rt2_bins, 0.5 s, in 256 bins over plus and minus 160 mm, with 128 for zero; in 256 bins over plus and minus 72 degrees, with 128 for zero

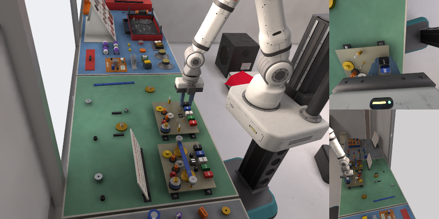R 366 -110 47, -1 0 -100, -98 19 1, 27. Base. Camera 852 659 730, -35 -69 -63, -92 37 10

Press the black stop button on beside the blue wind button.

0 128 128 119 128 128 128 252 128 128 128
